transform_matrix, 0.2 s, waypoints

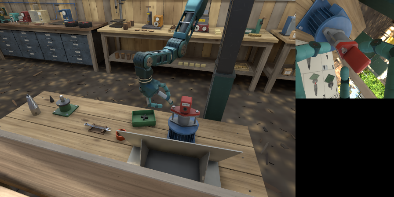R 143 416 225, -64 -28 -71, -66 -28 70, 59, tips 0 -37 144, 33 19 144, -33 19 144. Base. Camera 3 1066 692, 29 -78 -56, -94 -34 -1
matrix: 0.395 -0.656 -0.643 0.143 -0.919 -0.281 -0.278 0.416 0.002 0.700 -0.714 0.225; gripper: 0.059; thumb: 0.000 -0.037 0.144; index: 0.033 0.019 0.144; middle: -0.033 0.019 0.144
base: 0.000 0.000 0.000

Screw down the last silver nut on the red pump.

matrix: 0.393 -0.662 -0.638 0.141 -0.920 -0.282 -0.274 0.416 0.001 0.694 -0.720 0.225; gripper: 0.060; thumb: 0.000 -0.038 0.145
